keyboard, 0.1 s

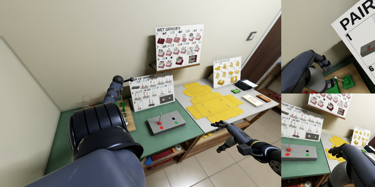R 361 491 240, -24 93 27, 19 -23 95, 96, tips 15 -12 123, 21 106 124, 4 106 125, -13 107 122, -28 104 102. L -172 606 692, 1 100 0, 35 0 -94, 23, tips 15 -28 125, 23 -66 126, 7 -66 125, -10 -40 66, -21 -39 60. Base. Head 61 42. Camera 770, 0 67 75, 100 0 0

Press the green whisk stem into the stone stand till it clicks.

-
